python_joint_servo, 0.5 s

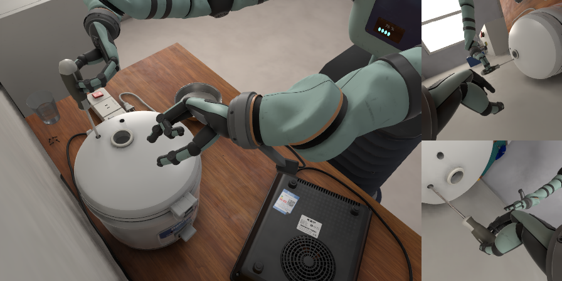R joints 66 45 -12 52 132 -66 -132, 741 -272 394, 97 25 -8, -25 97 -2, 23, tips 12 19 105, 19 55 106, 4 55 105. L joints 127 24 -137 47 36 37 19, 723 -47 427, 85 -25 -47, 28 96 0, 15, tips 13 -20 104, 13 -59 105, 5 -37 62. Torso joints 243. Camera 834 185 778, -39 -45 -80, -76 65 1
right.servo_j([1.153, 0.777, -0.212, 0.907, 2.296, -1.150, -2.297])
right.gripper.move(0.023)
right.move_thumb(0.012, 0.019, 0.105)
right.move_index(0.019, 0.055, 0.106)
right.move_middle(0.004, 0.055, 0.105)
left.servo_j([2.211, 0.417, -2.383, 0.824, 0.623, 0.642, 0.325])
left.gripper.move(0.015)
left.move_thumb(0.013, -0.020, 0.104)
left.move_index(0.013, -0.059, 0.105)
left.move_middle(0.005, -0.037, 0.062)
torso.move(0.243)

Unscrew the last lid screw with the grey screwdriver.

right.servo_j([1.109, 0.834, -0.298, 1.100, 2.073, -0.885, -2.113])
right.gripper.move(0.008)
right.move_thumb(0.015, 0.037, 0.100)
right.move_index(0.018, 0.045, 0.103)
right.move_middle(0.004, 0.049, 0.103)
left.servo_j([2.215, 0.421, -2.380, 0.834, 0.626, 0.637, 0.322])
left.move_index(0.012, -0.059, 0.105)
left.move_middle(0.005, -0.037, 0.063)
